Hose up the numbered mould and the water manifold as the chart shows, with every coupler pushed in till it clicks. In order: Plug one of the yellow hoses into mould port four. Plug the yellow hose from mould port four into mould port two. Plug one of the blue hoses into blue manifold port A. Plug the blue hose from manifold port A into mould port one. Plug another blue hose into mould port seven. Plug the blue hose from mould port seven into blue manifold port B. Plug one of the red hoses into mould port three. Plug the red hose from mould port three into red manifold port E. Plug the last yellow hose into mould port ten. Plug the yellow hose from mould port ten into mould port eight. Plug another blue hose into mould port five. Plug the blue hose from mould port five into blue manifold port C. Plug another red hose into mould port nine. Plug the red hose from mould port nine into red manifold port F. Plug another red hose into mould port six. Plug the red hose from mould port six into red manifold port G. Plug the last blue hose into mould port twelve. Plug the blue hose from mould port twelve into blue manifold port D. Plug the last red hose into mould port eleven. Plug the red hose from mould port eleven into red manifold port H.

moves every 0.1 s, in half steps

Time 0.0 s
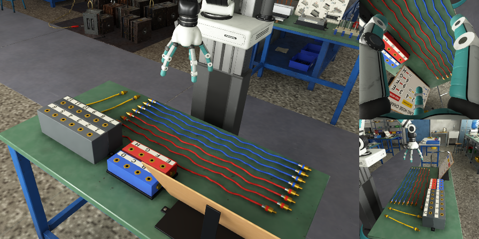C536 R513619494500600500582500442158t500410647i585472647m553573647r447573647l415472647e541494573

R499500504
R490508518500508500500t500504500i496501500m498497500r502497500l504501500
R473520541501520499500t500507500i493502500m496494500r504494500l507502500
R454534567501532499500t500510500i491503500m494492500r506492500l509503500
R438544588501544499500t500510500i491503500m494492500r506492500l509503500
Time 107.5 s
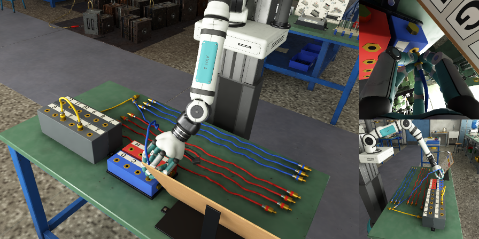C536 R487680426443578474434438458013t500483643i513496647m508509645r492510646l486495646e540546500

R497512506i461513464m478472469l538513466
R499514504t500521485m478471469r523469466
R499518504
R500524506i461512464
R500526506t500520486
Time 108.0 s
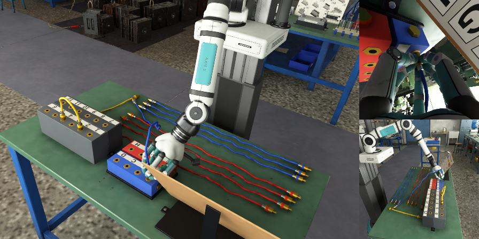C536 R487682426444578474433438458011t500484642i513497647m508510645r492510646l486495646e539548499

hold
R500520506
hold
hold
R498514507
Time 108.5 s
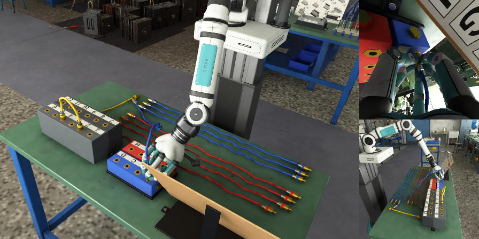C536 R487683426443578474434438458012t500485642i513497647m508510645r492511646l486496646e539549499

R498508507
R500504506
R500500506
R500498506
R500496506
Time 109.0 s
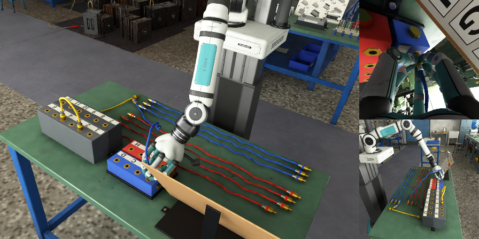C536 R487682426444579475433439458011t500484642i513496647m508509645r492510646l486495646e539548499

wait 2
Rt500518489i464511469m480474473r521472471l534512471
Rt500508496i480506484m489487487r512485486l519507485
Rt500497503i501499497m501503499r499502498l499501498
Rt500492504i509497500m506510502r494509501l492498500
Rt500492504i510496500m507511502r494510501l491498500
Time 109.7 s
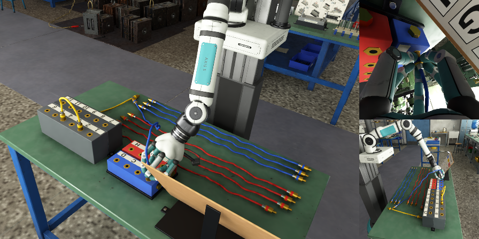C536 R487682426444579475433439458022t500479645i517495646m511514645r489514645l482494646e539547499

Rt500492503i510496501r494510502l491498501
Rt500498501i504499500m502503501r496507501l496499501
Rl499500501
Ri499501500m499499500l501500500
Rt500501500l501500500
Rr501500500
Rr501499500
Rr501498500
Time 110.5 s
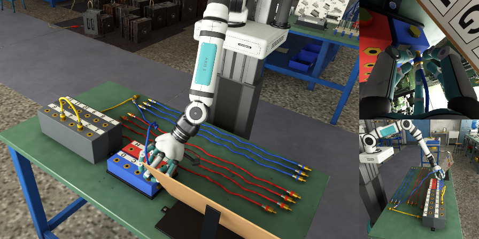C536 R487682426444579475433439458034t500476647i523493646m514519647r484522647l477493647e539547499

R500484506t500496500i503499500m502503500r499502500l497499500
R501458507501500499500t500495500i505498500m503504500r497504500l495498500
R515444516504500499500
R542448532509500497500
R566462556511500494500
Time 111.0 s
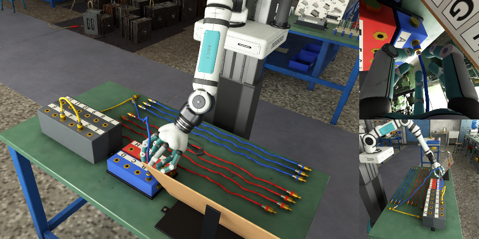C536 R492673429445580477433441456042t500472647i527491646m517523647r482525647l473491647e542538503

R574478582514500495500
R578490600516500493500r500499500
R580496611518500493500r501498500
R579498616518500493500
R578498617518502493500
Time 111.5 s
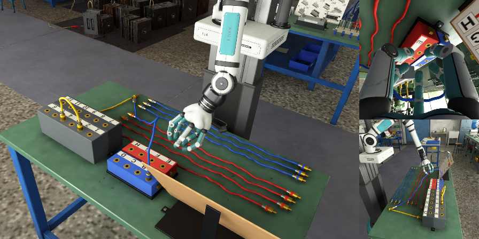C536 R513669455450586488430452448042t500472647i528491646m517523647r482524647l472491647e552523510

R566496620520498492500
R546494622526492489500
R513490613527484485500
R475488597526478481500
R449486586524474476500
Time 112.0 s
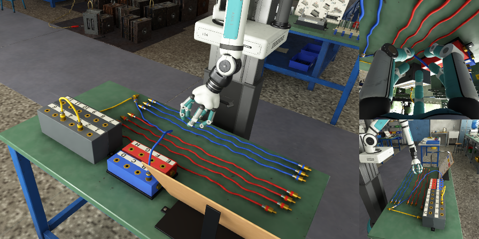C536 R521666484460592502433472432042t500472647i528491646m517523647r483523647l472491647e552513519

R442484578522474476500
R444484574516474479500
R445486570513472482500
R447486569510470482500
R448486570506472483500
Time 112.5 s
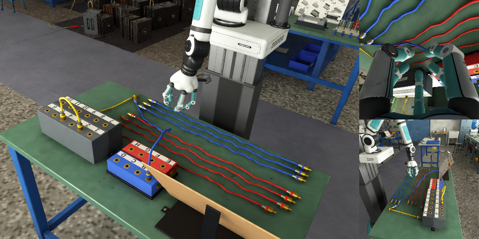C536 R506662504478597508450496414042t500472647i528491646m517523647r483523647l472491647e538506533

R447486569503472486500
R450486569503470489500
R450486566502470490500
R450486569500470492500
R448486570499470493500
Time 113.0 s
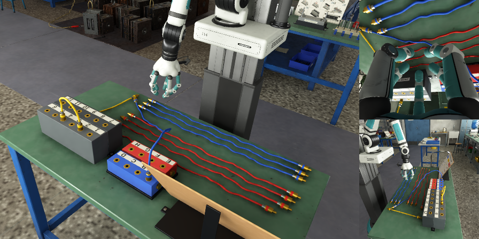C536 R493658521488599504474501404042t500472647i528491646m517523647r483523647l472491647e529501547

R448484570500468494500
R445482573500466494500
R442482576500464497500
R438482583501460499500
R434480587503458497500
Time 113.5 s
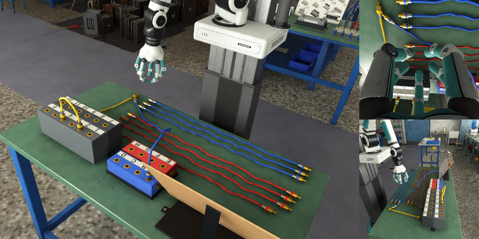C536 R477654541492600500506501400042t500472647i528491646m517523647r483523647l472491647e524499562

R431480590506458494500
R434480590509456494500
R442484578509462494500
R454486562507470493500
R474492536506480494500
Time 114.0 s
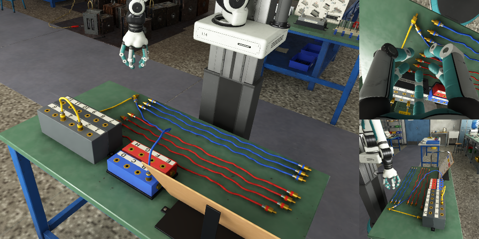C536 R461649562497600502539503408042t500472647i528491646m517523647r483523647l472491647e518500572

R491498514
hold
hold
hold
hold
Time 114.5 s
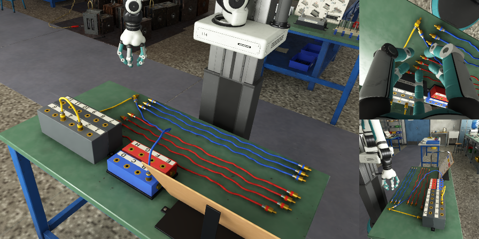C536 R459649564498600504543504410042t500472647i528491646m517523647r483523647l472491647e517501572

R503500500
R504500499
R504500499
hold
hold
hold
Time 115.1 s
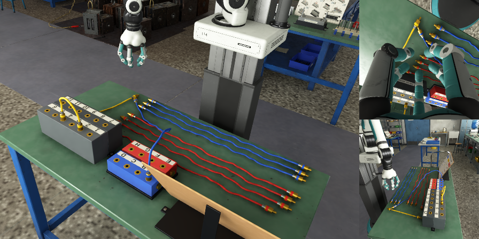C536 R460649563498600504543504410042t500472647i528491646m517523647r483523647l472491647e518501572

R501506501
R501518501e490524493
R501530501e494538494
R503540503e494548494
R503548503e487552493
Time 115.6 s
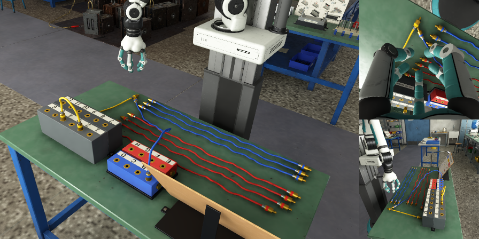C536 R460656563498600504543504410042t500472647i528491646m517523647r483523647l472491647e517507572

R503556503e482554490
R501550501e486552491
R501542501e493548493
R501538501e494546494
R501540501e493546493
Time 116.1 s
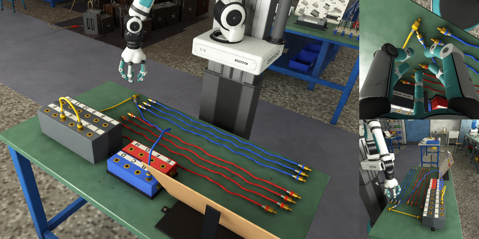C536 R460669563498600504543504410042t500472647i528491646m517523647r483523647l472491647e516519572

R501542501e493548493
R501544501e493550493
R501544501e493550493
R501544501e490550493
R501542501e492548494
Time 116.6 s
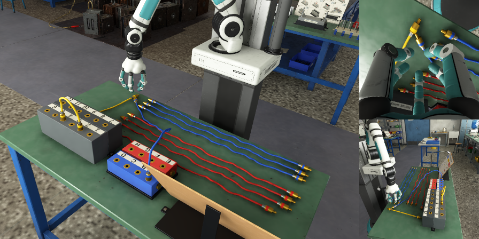C536 R460681563498600504543504410042t500472647i528491646m517523647r483523647l472491647e516531572

R501540501e493546493
R501534501e497544494
R501524501e501536496
R503512503e499522496
hold
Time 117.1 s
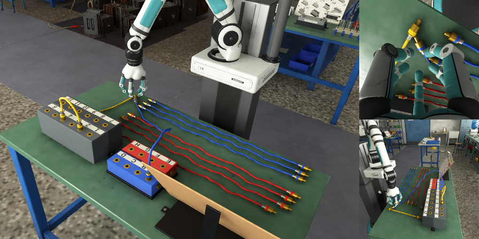C536 R460687563498600504543504410042t500472647i528491646m517523647r483523647l472491647e518540572

hold
R501502501
hold
R501502501
R503510500506500503500
R503520497514502506500
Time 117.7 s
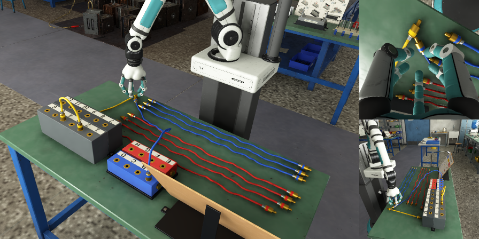C536 R460688563497600506543506410042t500472647i528491646m517523647r483523647l472491647e517540571

R503518497511500506500
R501508499504500504500
hold
hold
R506518511500516500500
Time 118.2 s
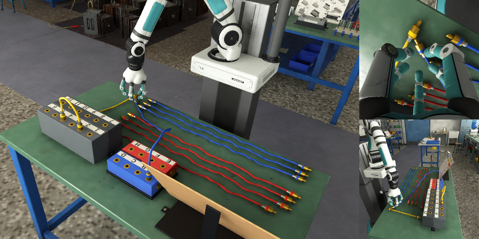C536 R460691563495599511542512410042t500472647i528491646m517523647r483523647l472491647e516541569

R511534520500530500500
R510532516500524500500
R504520507
R500512503
R501512501
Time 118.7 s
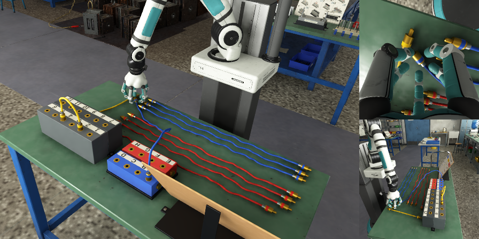C536 R461697566496599512528512405042t500472647i528491646m517523647r483523647l472491647e511544569

R503510503
R501508504
R500506506
R501508504t500499500
hold
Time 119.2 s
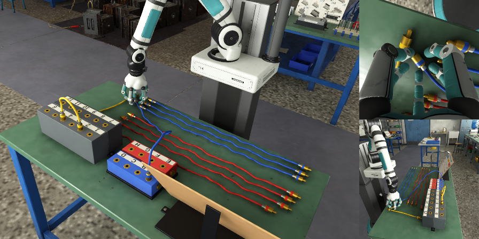C536 R461699566496599512528513405042t500472647i528491646m517523647r483523647l472491647e509545569

hold
R501502501
hold
hold
hold
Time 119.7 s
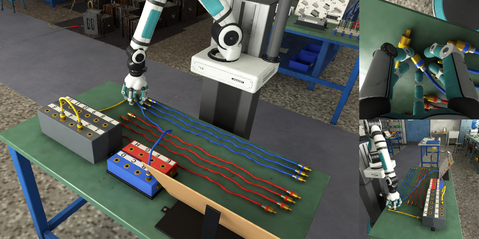C536 R461699566496599512528513405042t500471647i528491646m517523647r483523647l472491647e509546569

hold
Ri499500500m499498500r501498500l502501500
R501504501i496501500m497496500r503496500l505502500
R501504501500500500500m497496500r503496500
Ri496501500m497496500r504496500l505502500
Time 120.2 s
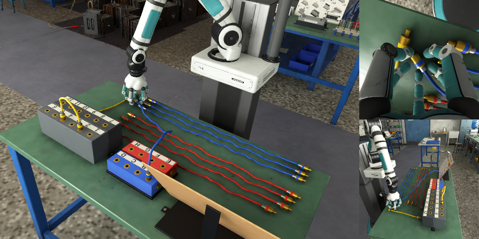C536 R461700566496599512528513405037t500471647i525492646m515520647r485520647l476492647e509546569

R503502500503500500500i496501500m497496500r504496500l505502500
R503502500507500502500i496501500m497496500r503495500l505502500
R503500497515500504500i496502500m497496500r503495500l505502500
R504498496527500507500i496502500m497495500r503495500l506502500
R504498496535500510500i495502500m499499500r504495500l506501500
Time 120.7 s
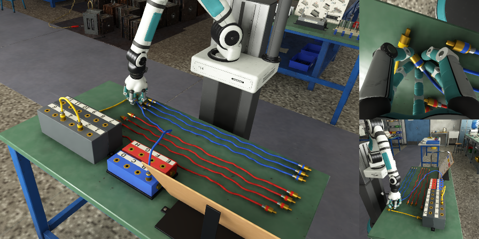C536 R461699566494597524527525407028t500471647i520494647m511515647r489514647l483495647e509546564

R503498494544500513500i495501500r501500499l506502499
R503498494548500515500i495501500l501500499
R502500493548500515500i495501500
R503500494545500515500t500503499i497501498m496496498r504496498l505502498
R503498494545500515500l506502498
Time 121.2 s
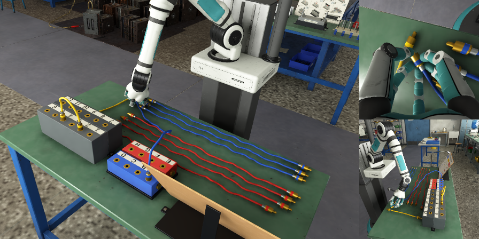C536 R461698565482577561522564426027t500471647i515495647m511514647r489514646l484495647e506555547

R503498494548500515500
R506496494548500515500
R504496496548502515500
R503498497545502515500
R501502499530500510500
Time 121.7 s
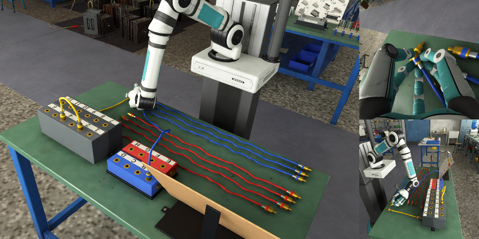C536 R462694564475543587513590459020t500473646i516493647m513507645r492510646l486496647e503570531

hold
R499508504504502504500
hold
hold
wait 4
Rt500503498i493504496m493502497r503495497l509503495
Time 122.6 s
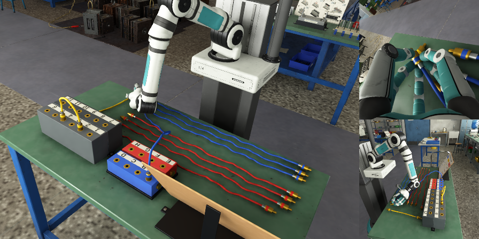C536 R462694564474539588512592463020t500473646i516493647m513506645r492510645l486496647e503572530

Rt500507497i488506493m490498495r506491494l514504492
Rt500509496i485507491m488495493r508489492l516505490
Rl516505490
Rt500504499
Rt500503499l516506490
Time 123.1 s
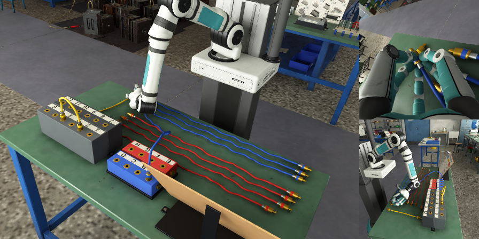C536 R462694564474539588512592463014t500479643i515492646m512505644r494508644l487496647e503572530

R499504504499502504500
R499484504486504508500
R500460506472506514500
R501442501459508515500l517505490
R502436493452510513500t500501499i487507492m490495494r507491494l515504491
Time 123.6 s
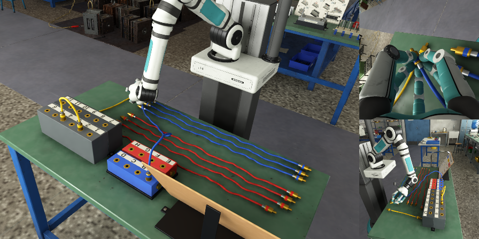C536 R462687563473553580504584445014t500479644i515493646m511506644r493508644l486496647e509558538

R499442479450512512500t500499500i490506494m492498496r505494496l512504493
R496452465450512509500m492497495r506493495l513504492
R495460452452514505500m493497496r506494495l512504493
R497466445453516504500t500501500i489506493m492495495r507492494l514504492
R495470441453518504500t500502499i487506492m491494494r507491493l515505491
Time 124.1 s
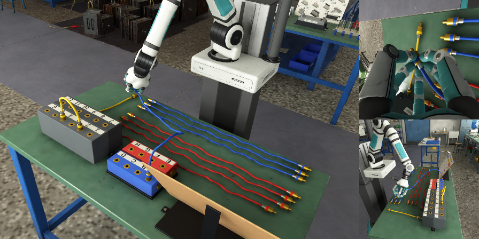C536 R461675552475582552489551415015t500479643i515494646m511507644r493509645l486496647e525539554

R497470439452520502500t500503499i486506491m490492493r508490492l516506490
R495470438453520501500
R495472438453522501500t500504499i486506492m489494494r508490493l517505490
R495474438452524499500
R495472438452524499500
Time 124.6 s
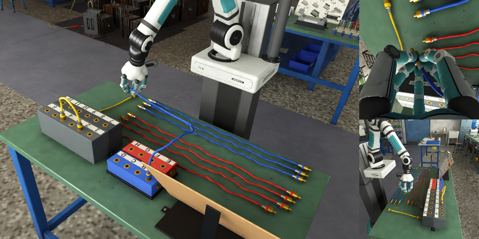C536 R460668533481597517470511405014t500480644i515494646m511507644r493509645l487496647e534534562

R495472438450522501500t500504498i485506492r508489493
R497474439450522501500m489493494
R498476443452522499500
R498478446453522498500l518505490
R494480448456518498500m489493493r509489492
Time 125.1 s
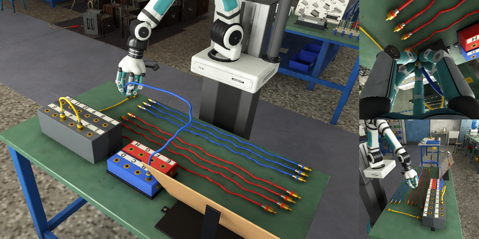C536 R458661515479595478451471418013t500480643i515494646m511507645r493509645l486496647e539531567

R491482448460514499500i485507491
R489486446463514499500
R480490439466512500500
R466494427470508501500
R459500423479504504500
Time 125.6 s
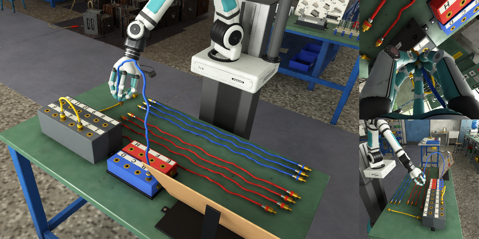C536 R453656498475584452442447438013t500480643i515494646m511506645r493508645l486496648e535533565

R454504427487500507500
R454504430491498508500
R454506433493500507500
R454506430494500506500
R454506430496500504500
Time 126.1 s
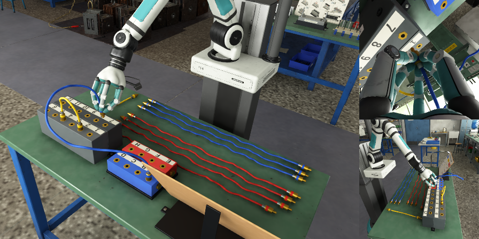C536 R439657478470578446445439442013t500481643i515494646m511507645r493508645l486496648e524540555

R458506437496500504500
R463504447
R478502469l518506489
R494502489
Ri485506491
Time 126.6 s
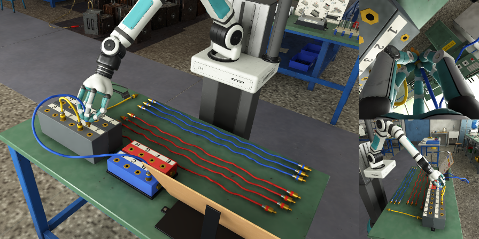C536 R431658466469577445446438443013t500481643i515494646m511507645r493508646l486496648e518545549

R503500503499500501500
hold
hold
hold
hold
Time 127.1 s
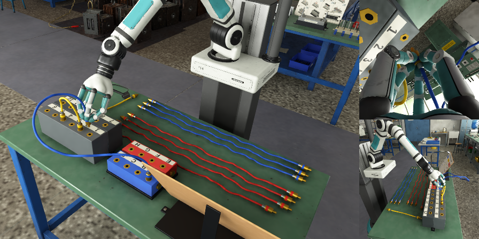C536 R431657466468577444447437444013t500481643i515494646m511507645r493508646l486496648e518545549

R501502504
hold
hold
Rr510489491
hold
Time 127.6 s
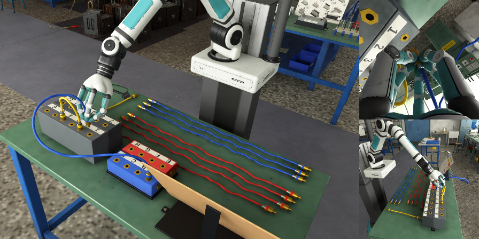C536 R431658466468577444447437444013t500481643i515494646m511507645r493508646l486496648e518546549

hold
hold
Rt500501500i489505494m492496496r507493494l514505492
hold
hold
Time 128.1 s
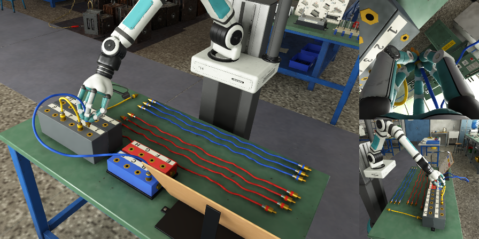C536 R431658466468577444447437444013t500480644i515494647m511507645r493509646l486496648e518546549

Rt500501500
hold
hold
R504512504501500504500
R504524504504500507500
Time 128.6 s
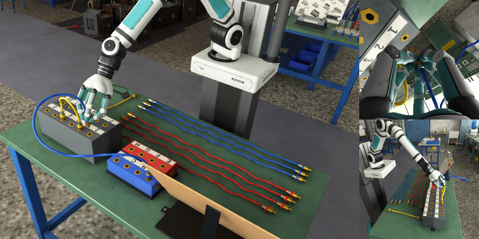C536 R431658466467577445447437443013t500480644i515494647m511507645r493509645l486496648e518546548

R506530503506500509500i489504494
R506528503506500509500
R504522504
R504516504m493496496r507493495
R504512504
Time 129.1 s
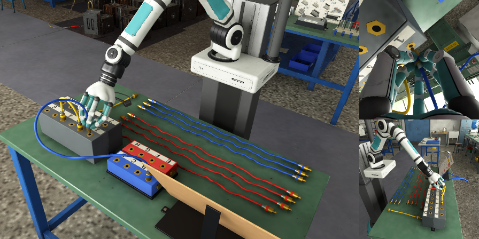C536 R432665466464577447451436441013t500480644i515493647m511507645r493509645l486496648e517548546

R503512503
R503514503
R503514503
Rr507492494
R504506504t500502499i488505493m491494495r508491493l515504491
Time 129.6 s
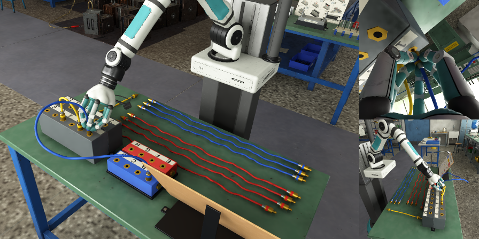C536 R432667466464577447451436441013t500480644i515494647m511507645r493509646l486497648e516549545

Rt500503498i486505492m491493494r509489492l517505490
Rt500504498i485506491m490492493r510488491l518505489
Rt500507497i481507488m487489490r512485488l522506486
R503506506t500515491i470511477m480480479r518476477l533509474
R503508506499500501500t500521486i463513467m476474470r522470467l540512464
R504510504i463513467m476474469l540512463
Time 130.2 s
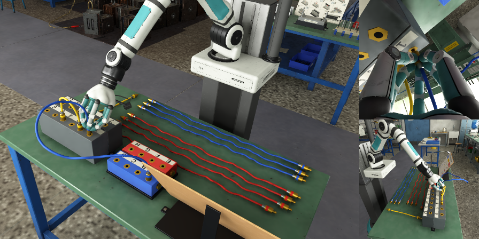C536 R432667466463576447451436441011t500482643i514494646m510506644r494508645l487497647e515549545

R504514504m476475470r522470467
R503518503
R503520503
R503526503
R503528503
